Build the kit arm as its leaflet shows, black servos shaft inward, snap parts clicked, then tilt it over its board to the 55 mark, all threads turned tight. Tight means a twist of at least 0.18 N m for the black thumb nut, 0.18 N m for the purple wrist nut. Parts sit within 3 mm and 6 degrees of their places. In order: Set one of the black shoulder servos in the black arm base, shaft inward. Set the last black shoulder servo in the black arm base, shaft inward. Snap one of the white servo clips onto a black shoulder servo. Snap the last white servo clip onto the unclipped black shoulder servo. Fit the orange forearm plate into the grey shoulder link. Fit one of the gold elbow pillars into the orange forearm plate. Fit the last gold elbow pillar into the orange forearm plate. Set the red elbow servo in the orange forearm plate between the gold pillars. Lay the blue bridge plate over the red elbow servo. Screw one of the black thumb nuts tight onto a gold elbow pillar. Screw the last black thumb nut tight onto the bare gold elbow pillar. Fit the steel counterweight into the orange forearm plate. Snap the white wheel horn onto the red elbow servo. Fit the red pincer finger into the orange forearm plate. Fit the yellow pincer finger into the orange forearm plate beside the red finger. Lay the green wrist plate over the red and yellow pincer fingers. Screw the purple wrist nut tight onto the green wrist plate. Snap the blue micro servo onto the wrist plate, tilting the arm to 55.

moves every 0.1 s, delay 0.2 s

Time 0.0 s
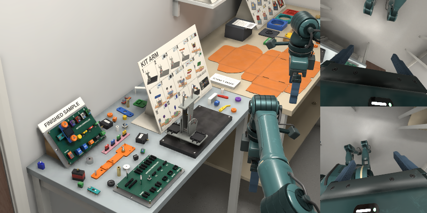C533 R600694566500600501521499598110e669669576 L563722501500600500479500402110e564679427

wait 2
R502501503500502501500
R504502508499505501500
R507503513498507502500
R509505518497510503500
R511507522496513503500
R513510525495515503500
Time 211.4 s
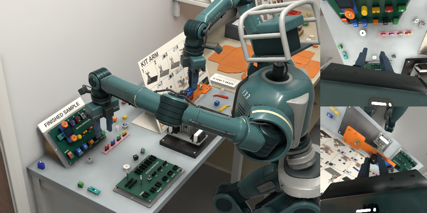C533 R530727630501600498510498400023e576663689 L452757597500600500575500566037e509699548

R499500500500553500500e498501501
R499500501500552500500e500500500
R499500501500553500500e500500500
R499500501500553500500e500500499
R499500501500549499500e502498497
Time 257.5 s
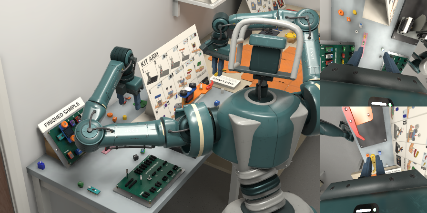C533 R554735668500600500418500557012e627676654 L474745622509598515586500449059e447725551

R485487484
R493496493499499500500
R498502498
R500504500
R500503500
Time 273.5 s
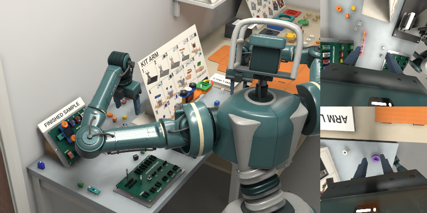C533 R585781701500600500595500469038e654721672 L472747619510598515586499449072e448729547

R500501499
R501505495
R503509492
R502510494
R500509497
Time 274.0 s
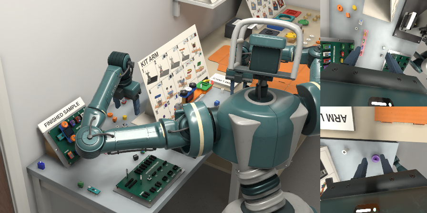C533 R586782700500600500595500469038e655722672 L472747619509598515586500449072e448729547

R500506499
hold
hold
hold
R500500500500500500476
hold
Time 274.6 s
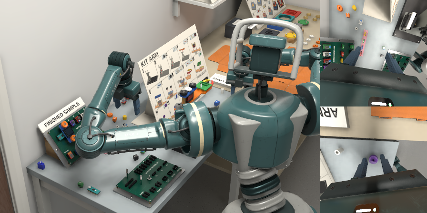C533 R586785699500600500595500469038e656723672 L472747619509598515586500448072e448728547

hold
hold
hold
hold
hold
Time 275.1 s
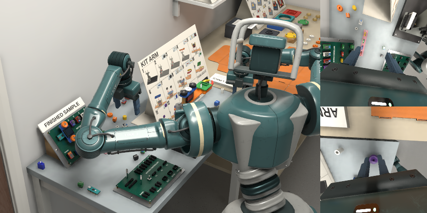C533 R586785699500600500595500469024e656723672 L472747619509598515586500448072e448728547

hold
R500488500e500491499
R499475499
R496460495500497500500
R491450490500492500500
R484447482500485500500
R478451475500480499500 L500500500
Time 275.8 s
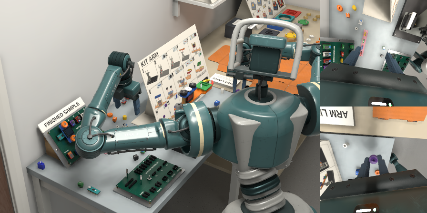C533 R584769697499600501597501475024e655715671 L472747619509598515586500448072e448729547

R474456470500477499500
R471458466499474500500e476476498
R469461465499473500500
R468462464500473500500
R467466462500473500500 L500500500
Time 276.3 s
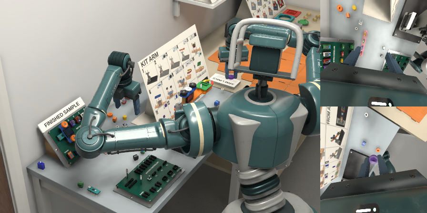C533 R570745680499600500598501519023e643703670 L472747619509598515586500448072e448728548

R465469460500472500500e464481493
R464474459499472500500e463474487
R463477458499473500500e462476484
R465481460500475500500
R468483463500477500500
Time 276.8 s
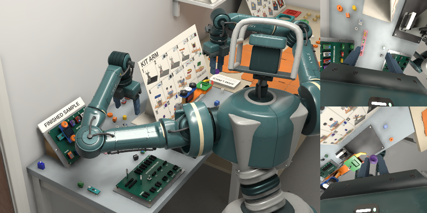C533 R551729658500600499576501565023e623691664 L472747619509598515586500448072e448728548

R476488473500484500500
R484493482500489501500
R493499492
R498503498
R500504500499500500500
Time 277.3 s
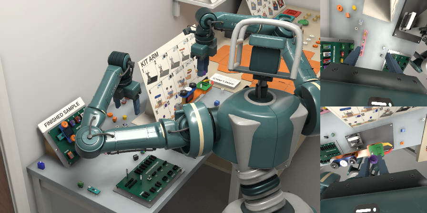C533 R540723645499600500555501584023e611689659 L472747619509598515586500448072e448728548

hold
R500500500500500500500
R500500500
hold
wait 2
R500507500
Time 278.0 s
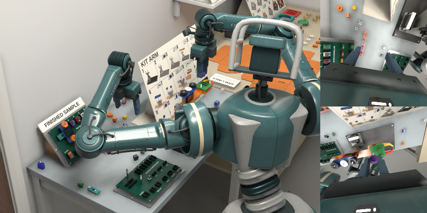C533 R540724645499600499555501584023e611689660 L472747619509598515586500448072e448729548

R500514499499500500500
R500515499
R501512500
R500509500
R500506500
